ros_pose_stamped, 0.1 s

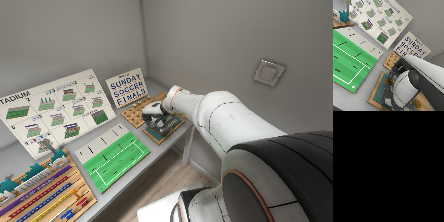R 474 7 53, 0 0 -100, 92 40 0, 9, tips 24 45 154, 25 87 157, 9 64 89, -15 60 80, -31 59 72. Camera 16 125 637, 66 -27 -70, -38 -92 0
pose: {position: {x: 0.4740, y: 0.0074, z: 0.0529}, orientation: {x: -0.549, y: -0.836, z: 0.002, w: 0.001}}
gripper: {position: 0.0092}
thumb: {thumb_x: 0.0243, thumb_y: 0.0451, thumb_z: 0.1544}
index: {index_x: 0.0250, index_y: 0.0875, index_z: 0.1568}
middle: {middle_x: 0.0089, middle_y: 0.0638, middle_z: 0.0890}
ring: {ring_x: -0.0145, ring_y: 0.0602, ring_z: 0.0796}
little: {little_x: -0.0311, little_y: 0.0592, little_z: 0.0724}

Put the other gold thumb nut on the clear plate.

pose: {position: {x: 0.4734, y: 0.0081, z: 0.0475}, orientation: {x: -0.549, y: -0.836, z: 0.002, w: 0.001}}
gripper: {position: 0.0000}
thumb: {thumb_x: 0.0253, thumb_y: 0.0501, thumb_z: 0.1534}
index: {index_x: 0.0260, index_y: 0.0805, index_z: 0.1538}
middle: {middle_x: 0.0089, middle_y: 0.0634, middle_z: 0.0892}
ring: {ring_x: -0.0145, ring_y: 0.0612, ring_z: 0.0786}
little: {little_x: -0.0303, little_y: 0.0587, little_z: 0.0730}
